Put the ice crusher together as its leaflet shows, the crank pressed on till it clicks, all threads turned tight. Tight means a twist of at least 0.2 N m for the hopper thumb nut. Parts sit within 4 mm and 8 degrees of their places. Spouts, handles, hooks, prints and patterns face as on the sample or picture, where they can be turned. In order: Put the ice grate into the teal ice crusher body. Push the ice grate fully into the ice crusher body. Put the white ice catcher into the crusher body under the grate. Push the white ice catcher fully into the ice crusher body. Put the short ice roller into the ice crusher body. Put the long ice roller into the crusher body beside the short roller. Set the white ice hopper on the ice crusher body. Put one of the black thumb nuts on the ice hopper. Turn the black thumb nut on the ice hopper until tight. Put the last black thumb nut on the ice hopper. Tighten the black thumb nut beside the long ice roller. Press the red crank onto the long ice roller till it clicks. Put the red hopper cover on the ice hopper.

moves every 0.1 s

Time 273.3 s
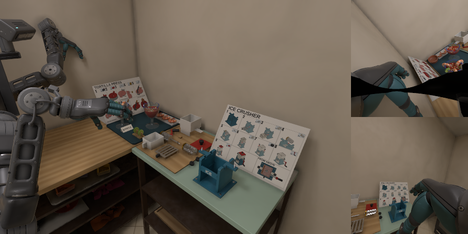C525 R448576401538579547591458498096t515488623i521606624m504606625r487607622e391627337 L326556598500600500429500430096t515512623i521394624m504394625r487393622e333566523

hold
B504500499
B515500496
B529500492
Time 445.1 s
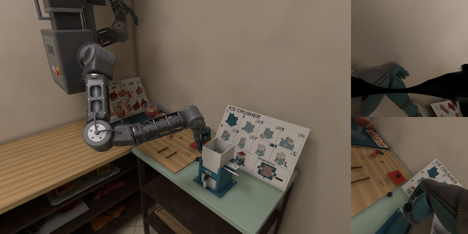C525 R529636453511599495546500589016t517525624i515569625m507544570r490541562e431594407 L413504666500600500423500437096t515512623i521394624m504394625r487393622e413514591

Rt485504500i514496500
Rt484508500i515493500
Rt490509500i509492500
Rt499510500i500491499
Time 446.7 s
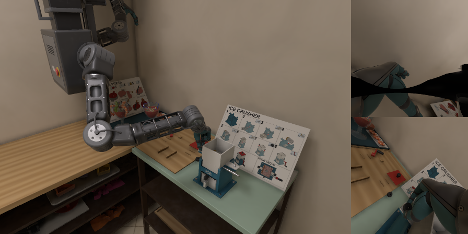C525 R529636453511599495546500589009t515530625i516565625m507544570r490541562e431594407 L413504666500600500423500437096t515512623i521394624m504394625r487393622e413514591

Rt502495499i499505499
Rt501495499
Rt495497500i505503500
Rt488501500i512498500
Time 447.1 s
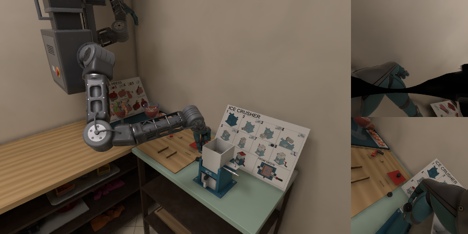C525 R529636453511599495546500589017t515525624i516569625m507544570r490541562e431594407 L413504666500600500423500437096t515512623i521394624m504394625r487393622e413514591

Rt484506500i516494500
Rt487509500i512492500
Rt495509500i504492499
Rt504511499i496490498
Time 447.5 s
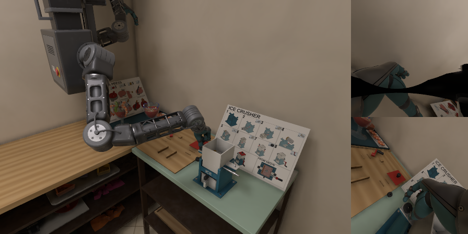C525 R529636453511599495546500589008t499531625i532563625m507544570r490541562e431594407 L413504666500600500423500437096t515512623i521394624m504394625r487393622e413514591

Rt509512499i493488497
Rt510507499i495492498
Rt510506499i496494498
Rt510506499i495494498
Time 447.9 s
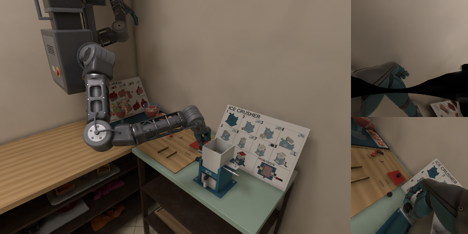C525 R529636453511599495546500589002t502534624i528558625m507544570r490541562e431594407 L413504666500600500423500437096t515512623i521394624m504394625r487393622e413514591

Rt511507498i494494497
Rt512507498i494494497
Rt513508498i494493497
Rt512509497i494492497
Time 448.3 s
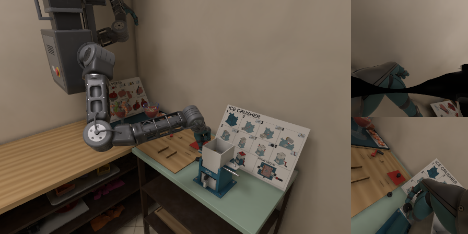C525 R529636453511599495546500589007t508531625i522563625m507544570r490541562e431594407 L413504666500600500423500437096t515512623i521394624m504394625r487393622e413514591

Rt511511497i494491497
Rt510511497
Rt505499500i497501500
Rt503496500i499503500
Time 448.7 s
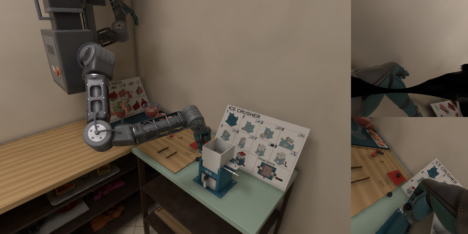C525 R529636453511599495546500589010t515529625i515565625m507544570r490541562e431594407 L413504666500600500423500437096t515512623i521394624m504394625r487393622e413514591

Rt502495500i500504500
Rt497497500i503503500
Rt490500500i509500500
Rt484505500i514496500
